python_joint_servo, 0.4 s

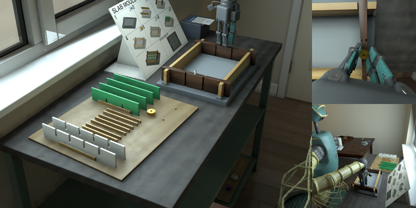R joints 107 72 65 131 89 81 -88, 538 -322 104, 0 0 -100, -56 -83 0, 24. Torso joints 585. Camera 451 1269 754, 20 -83 -52, -97 -23 0
arm.servo_j([1.875, 1.255, 1.142, 2.292, 1.553, 1.405, -1.530])
arm.gripper.move(0.024)
torso.move(0.585)

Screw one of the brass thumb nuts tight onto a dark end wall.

arm.servo_j([1.868, 1.259, 1.149, 2.294, 1.551, 1.405, -0.695])
arm.gripper.move(0.015)
